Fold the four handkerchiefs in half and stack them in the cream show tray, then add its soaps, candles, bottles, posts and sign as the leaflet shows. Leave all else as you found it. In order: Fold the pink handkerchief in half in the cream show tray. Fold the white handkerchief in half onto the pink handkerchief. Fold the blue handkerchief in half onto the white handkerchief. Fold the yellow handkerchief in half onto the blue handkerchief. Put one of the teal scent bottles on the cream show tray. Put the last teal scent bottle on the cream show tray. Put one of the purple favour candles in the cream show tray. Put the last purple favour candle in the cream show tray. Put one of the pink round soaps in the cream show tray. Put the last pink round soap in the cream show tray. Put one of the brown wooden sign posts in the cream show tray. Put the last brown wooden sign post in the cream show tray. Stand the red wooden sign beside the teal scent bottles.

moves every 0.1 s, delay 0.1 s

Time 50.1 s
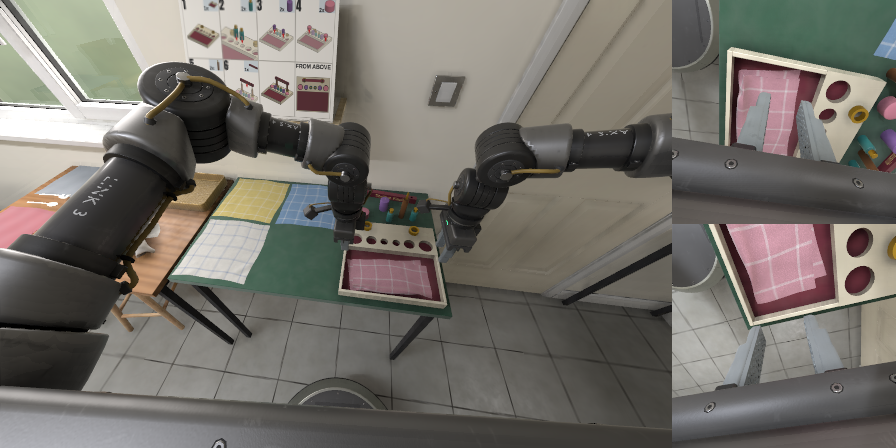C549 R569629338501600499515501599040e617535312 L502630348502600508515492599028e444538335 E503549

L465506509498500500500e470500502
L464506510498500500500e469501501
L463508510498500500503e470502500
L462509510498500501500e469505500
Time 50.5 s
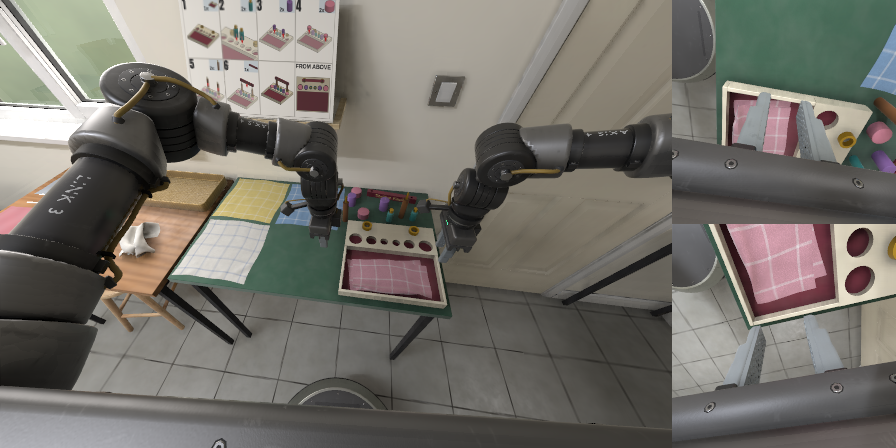C549 R569629338501600499515501599040e617535312 L489633351501600505515495599028e434538335 E503549

L461509510498500501500e469506499
L461510510e471507498
L461511510498500500500e472507497
L461512511498500500503e473506496
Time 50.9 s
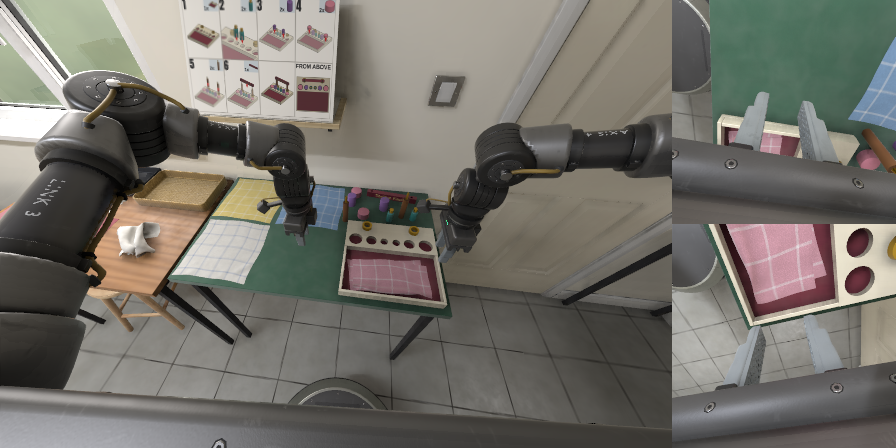C549 R569629338501600499515501599040e617535312 L471637356500600502515498599031e418541334 E503549

L460512511e473506495
L460512511e473505494
L459513512500500500500
L459515511499500500503
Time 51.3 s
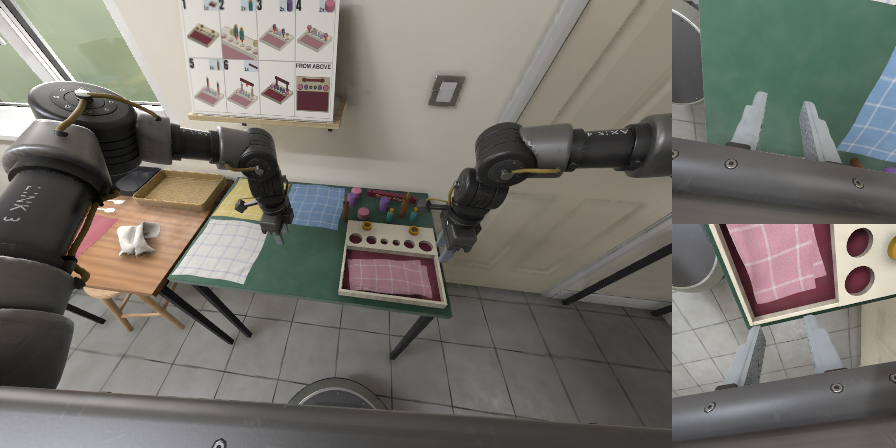C549 R569629338501600499515501599040e617535312 L455642360500600500515499599034e409543332 E503549

L459517511
L462518510
L466519509501500501500
L471519508
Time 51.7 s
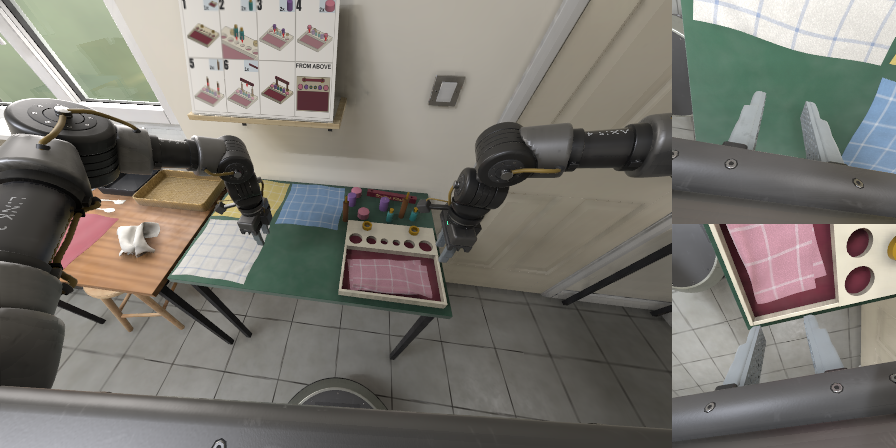C549 R569629338501600499515501599040e617535312 L438649365501600499515501599037e399548330 E503549

L477520506
L482520505500500500503
L487522503
L491523503
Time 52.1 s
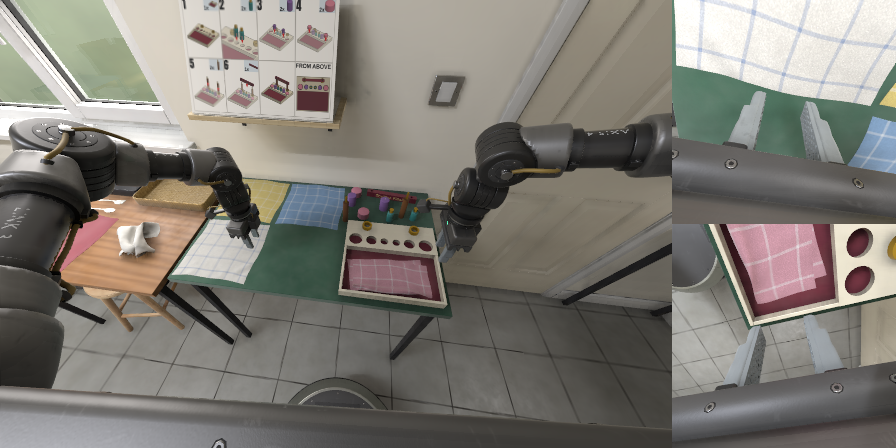C549 R569629338501600499515500599040e617535312 L428658368500600500515500599037e395554328 E503549

L493523502
L495521501
L498515500e500514499
L499508499e499509499
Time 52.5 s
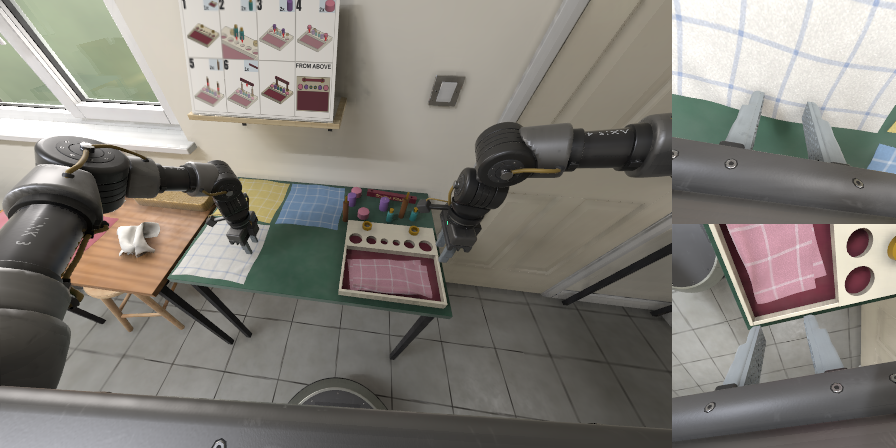C549 R569629338501600499515501599040e617535312 L424668369500600499515501599040e396562328 E503549

L500504500e499506499
L500504500e500503499
hold
hold
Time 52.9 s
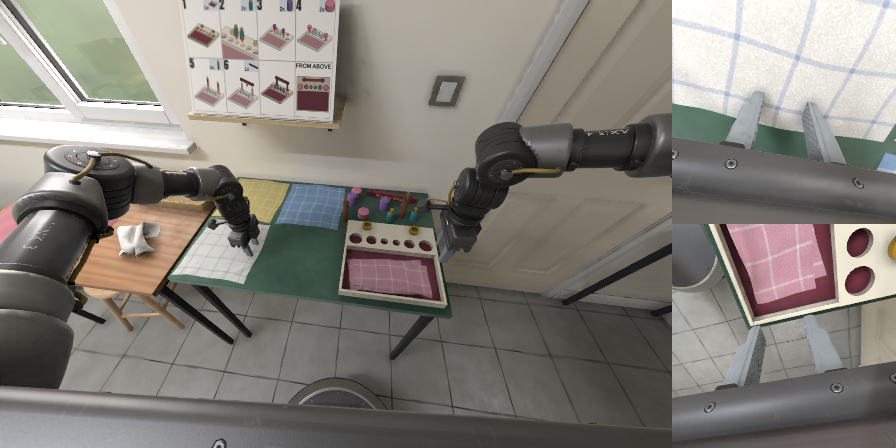C549 R569629338501600499515500599040e617535312 L424670369500600500515500599040e396564328 E503549

hold
L505502499
L510502498
L515502498
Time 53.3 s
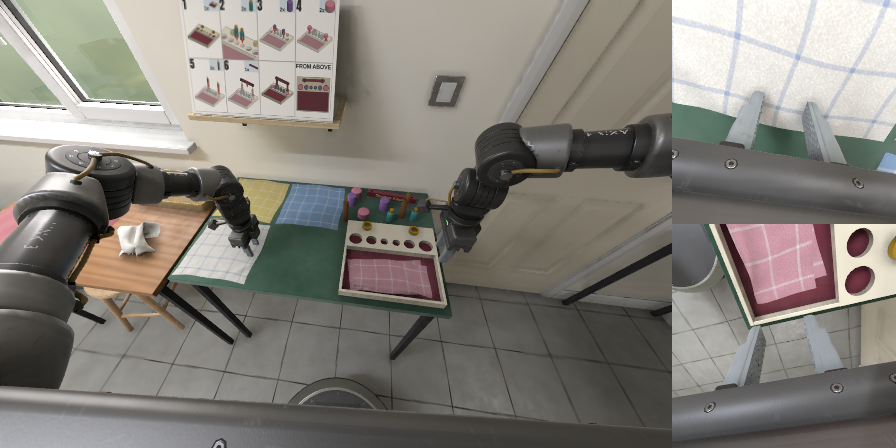C549 R569629338501600499515500599040e617535312 L425670369500600500515500599040e396564328 E503549

L518502497
L520502496
L522502496
L523502496
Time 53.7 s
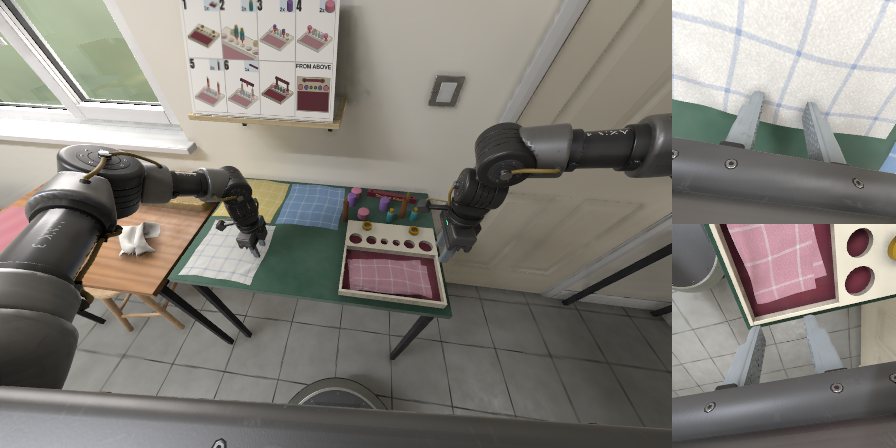C549 R569629338501600499515500599040e617535312 L433670368500600500515500599040e400564330 E503549

L525502495
L527502495
L528502495
L528502495
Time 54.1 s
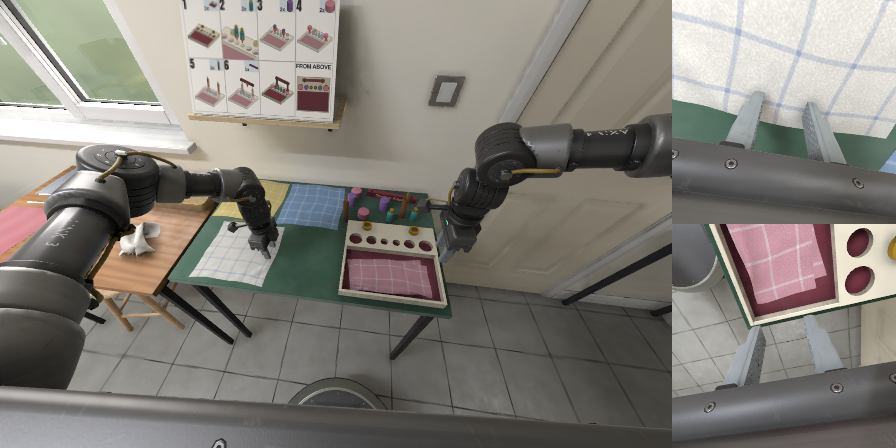C549 R569629338501600499515500599040e617535312 L443670366500600500515500599040e406565332 E503549

L528502495
L530502495e521500505
L531502494e522500505
L530502494
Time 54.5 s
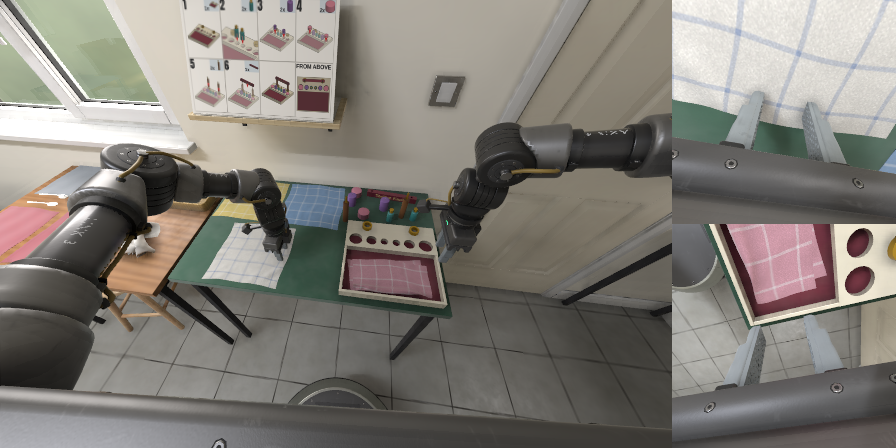C549 R569629338501600499515500599040e617535312 L454670364500600500515500599040e414566334 E503549

L530502494
L530502495
L529502495
L528502495
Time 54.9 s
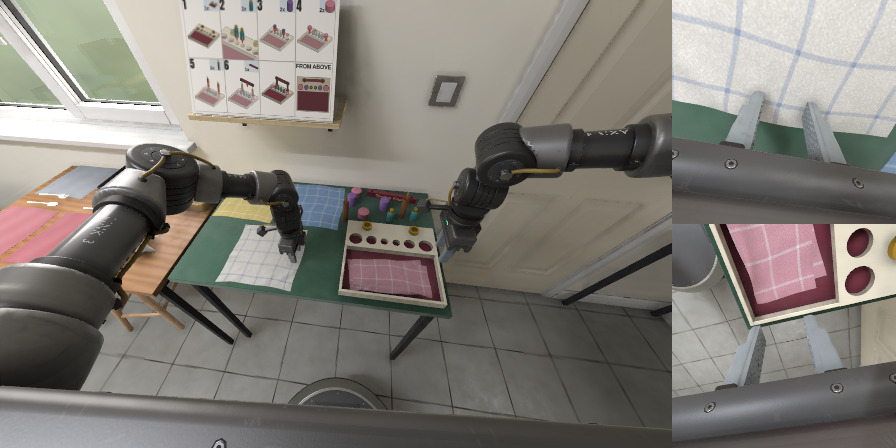C549 R569629338501600499515500599040e617535312 L465670363500600500515500599040e421567335 E503549

L528502495
L527502495
L526502495
L524502495
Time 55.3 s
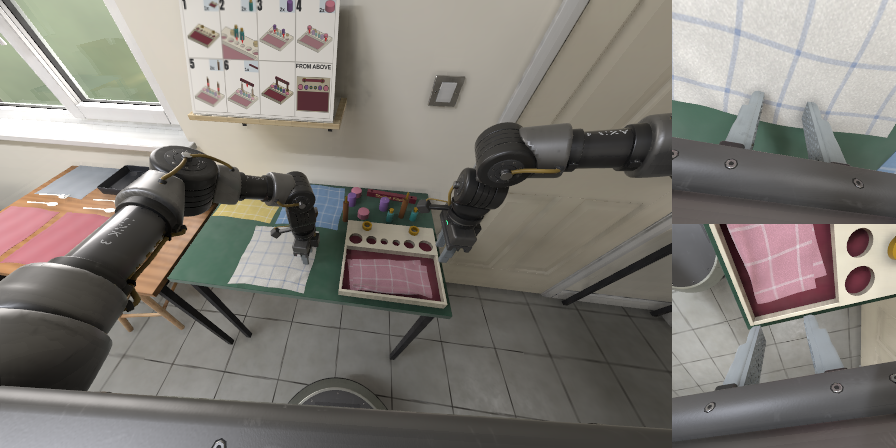C549 R569629338501600499515500599040e617535312 L475670361500600500515500599040e429568336 E503549

L523502495
L520502496
L519502497
L517502497
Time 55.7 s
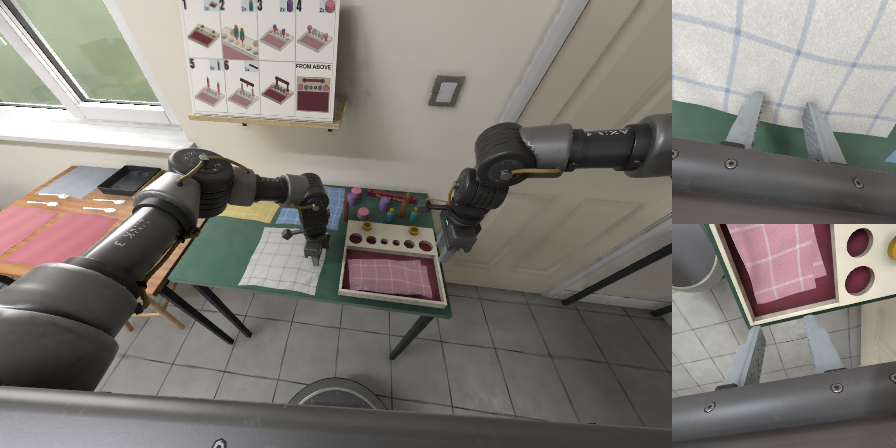C549 R569629338501600499515500599040e617535312 L484670359500600500515500599040e438569336 E503549

L514502497
L508502498
L504502498
hold
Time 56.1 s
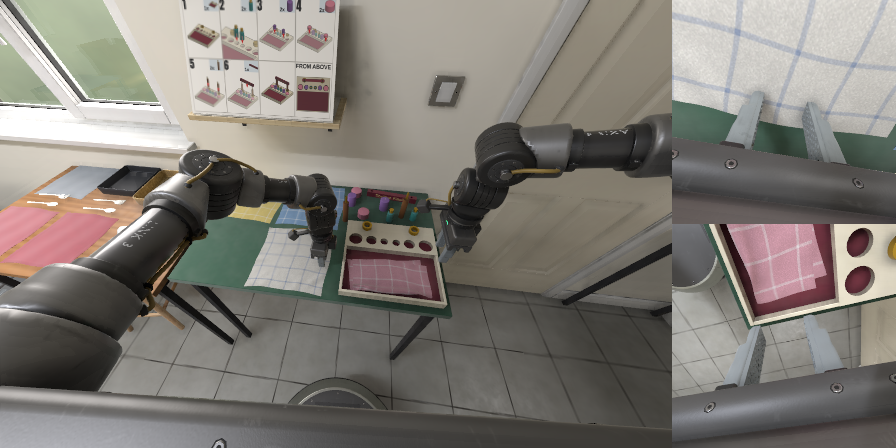C549 R569629338501600499515500599040e617535312 L487670359500600500515500599040e440570336 E503549

hold
R492501502 L502498499
R483501503 L501494499
R477502504 L498489501e498490502
R475503505 L496486502e496488502
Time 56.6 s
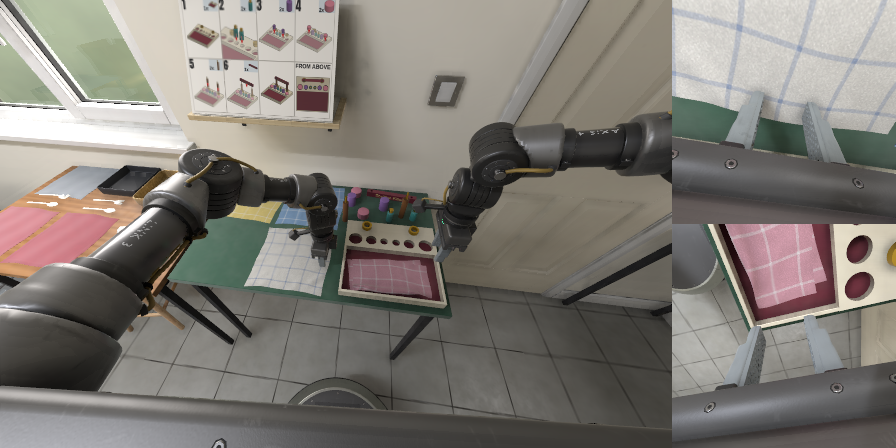C549 R564629339501600499515500599040e612535315 L488668358500600500515500599040e440568336 E503549

R472504505 L494485502e494487502
R471504506 L493486501
R469505507501500501500 L490488502
R467507507e471503513 L487491502
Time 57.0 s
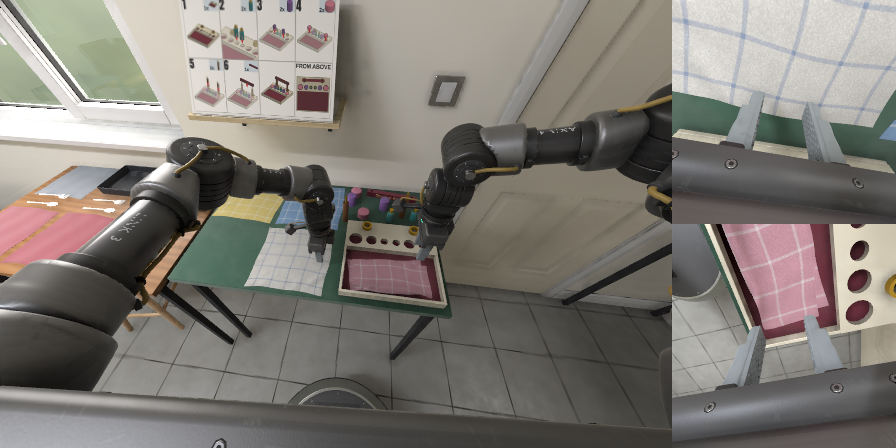C549 R552631342501600499515500599040e601537321 L485662359500600500515500599040e436563336 E503549

R466508507 L484492502
R465508508 L480492502
R464509508 L476494502
R464511508 L474495502
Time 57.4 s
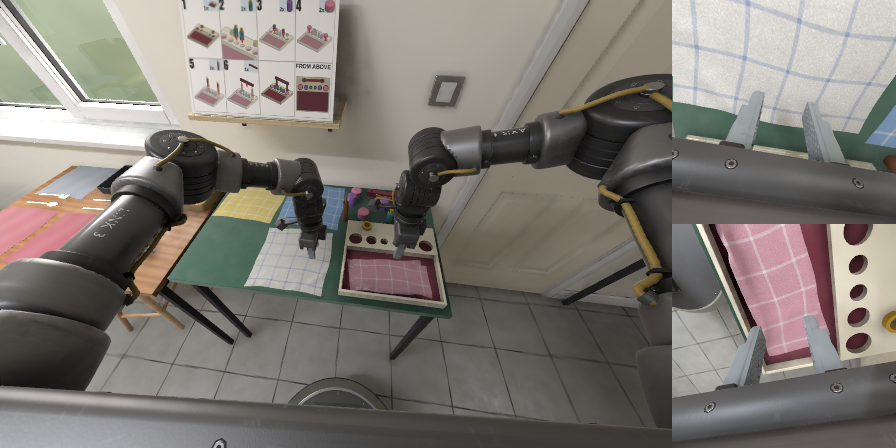C549 R539634345500600500515500599040e591539325 L479659360500600500515500599040e431561336 E503549

R464511508 L472495503
R464512508 L472496503
R465512508 L473498503
R466512508e466510504 L473500503
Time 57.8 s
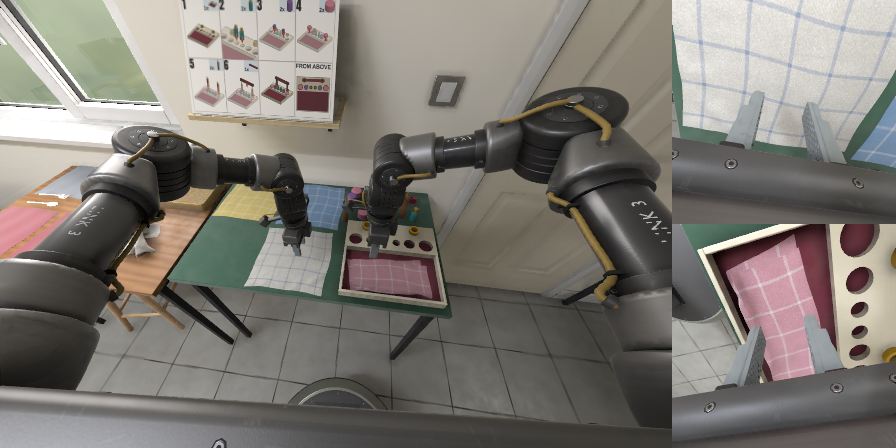C549 R522640348500600500515500599040e572545330 L466657361500600500515500599040e418559335 E503549

R467512508e464508502 L474500503
R468514508 L475500502
R469516508 L476500502e483496496
R470516508 L477500503e484497496
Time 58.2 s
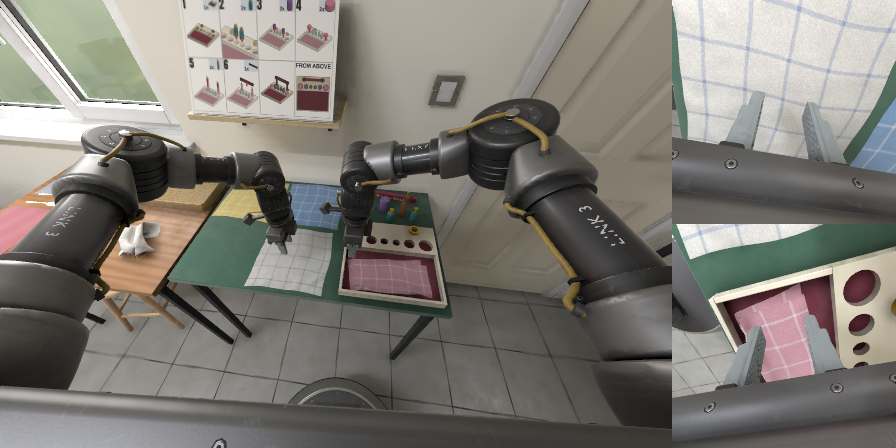C549 R509644351500600500515500599040e560548330 L456657362500600500515500599040e411558334 E503549

R473516508 L479501503e485499496
R475516507 L479502503e486499496
R477515507 L481501503e488499496
R479513506 L483500502
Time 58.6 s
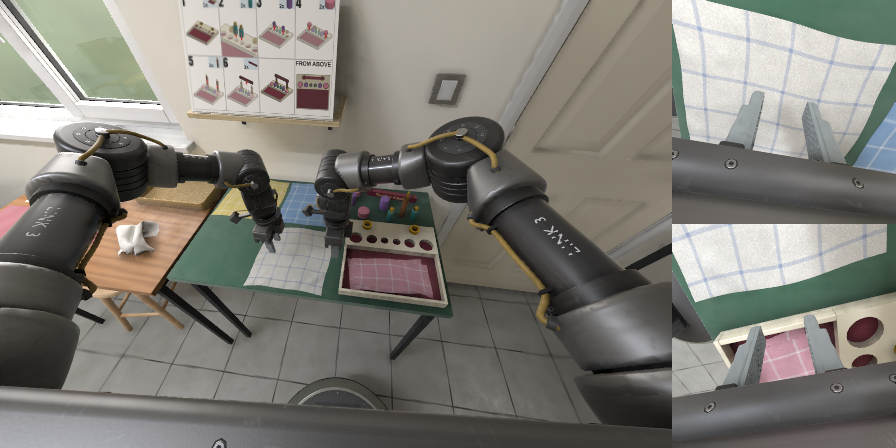C549 R496650355500600500515500599040e543555328 L446656364500600500515500599040e403555331 E503549

R481513506 L485501502
R485512504 L487503501
R491506503 L492501501
hold
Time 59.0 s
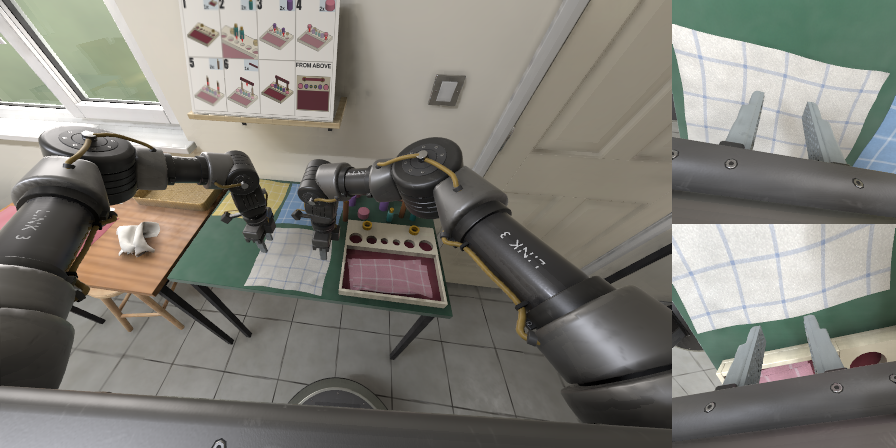C549 R489657357500600500515500599040e535561326 L440658365500600500515500599040e400557330 E503549

hold
hold
hold
hold
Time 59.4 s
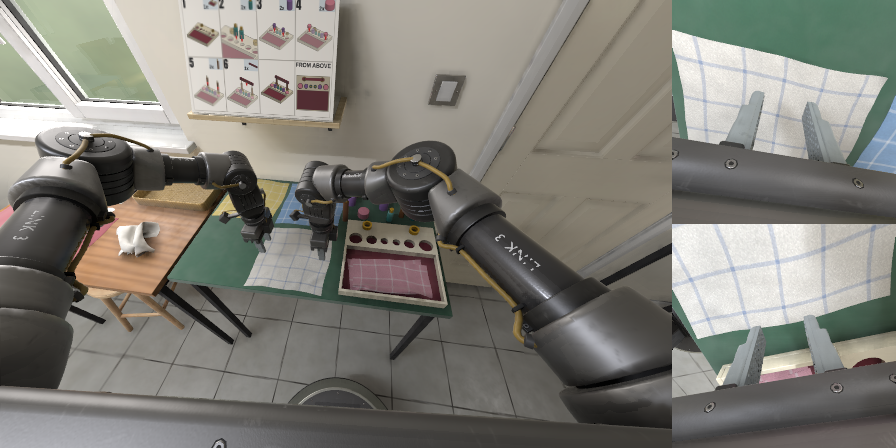C549 R488657357500600500515500599040e534561326 L439658365500600500515500599040e400557330 E503549

R500504500 L499504500
R500509500 L499509500
R499513500 L498512500
R499515500 L498514500
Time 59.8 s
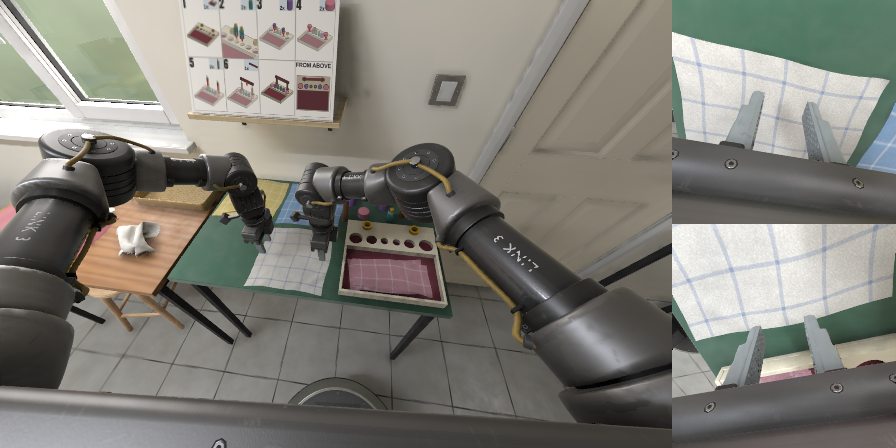C549 R488659357500600500515500599040e534562326 L439660365500600500515500599040e400558330 E503549

R499516499 L497515500
R499515500 L497515500
R499513500 L498512500
R499511500 L499510499
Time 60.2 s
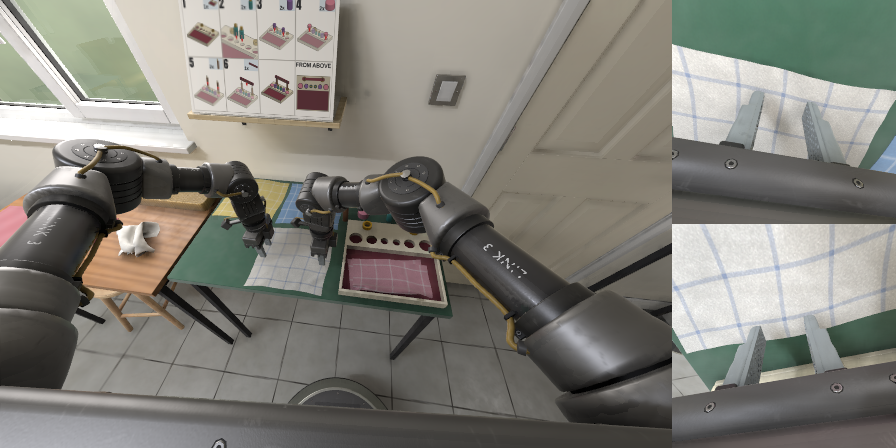C549 R488665357500600500515500599040e532567324 L438666365500600500515500599040e400562330 E503549

R500508499 L500507500
R500505500 L500505500
R500504500 L500504500
R500503500 L500503499
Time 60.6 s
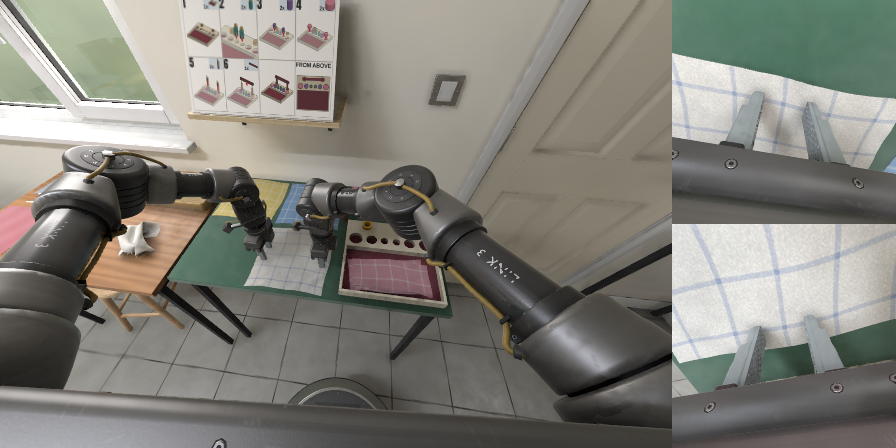C549 R488669357500600500515500599040e530570323 L437669365500600500515500599040e401565330 E503549

hold
L500503500
hold
hold
R499503500500501500496 L500503500500500499497
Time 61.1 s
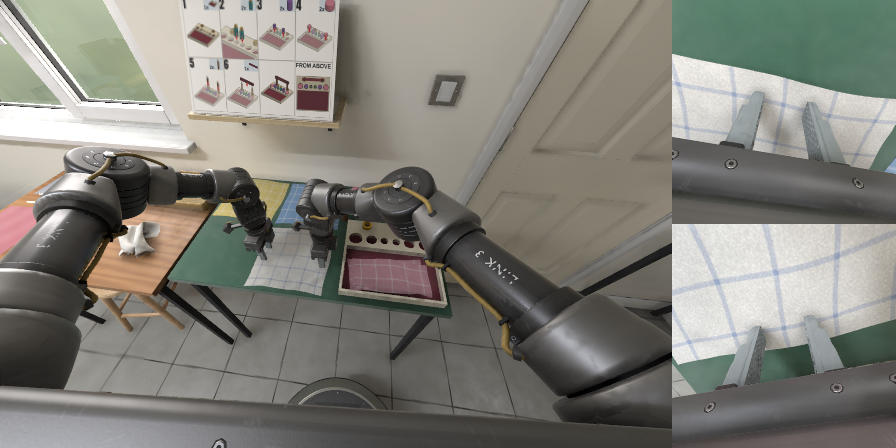C549 R488669358500600500515500599040e530571324 L437669365500600500515500599040e401565331 E503549

hold
hold
L500503500500499500497
R500503500
